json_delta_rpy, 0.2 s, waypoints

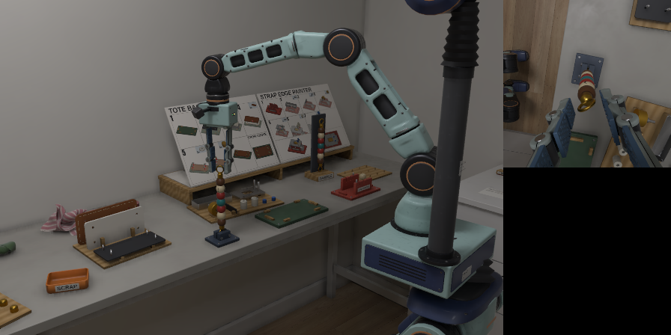R 556 200 237, 0 0 -100, 94 34 0, 36. Base. Camera -505 1171 677, 66 -69 -30, -72 -69 -1

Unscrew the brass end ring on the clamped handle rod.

{"arm": {"position": {"x": -0.2, "y": 0.5, "z": 0.2}, "rotation": {"roll": 0.0, "pitch": 0.0, "yaw": -26.8}}}
